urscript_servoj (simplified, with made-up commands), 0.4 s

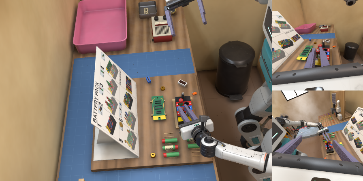R joints 64 45 -36 92 -54 86 -23, 455 -106 363, -12 90 -41, 90 -7 -42, 128. L joints 28 52 -44 92 -48 47 -85, 497 118 102, 26 -93 -27, -96 -28 1, 17. Torso joints 350. Base. Camera 606 1026 1266, 6 -66 -75, -100 1 -9
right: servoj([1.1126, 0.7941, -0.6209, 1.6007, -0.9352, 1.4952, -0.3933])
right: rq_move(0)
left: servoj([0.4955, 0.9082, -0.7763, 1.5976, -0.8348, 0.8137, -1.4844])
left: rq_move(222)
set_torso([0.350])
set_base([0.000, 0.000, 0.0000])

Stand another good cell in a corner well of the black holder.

left: servoj([0.4936, 0.9059, -0.7769, 1.5927, -0.8359, 0.8153, -1.4882])
left: rq_move(192)
set_base([0.000, 0.000, -0.0001])
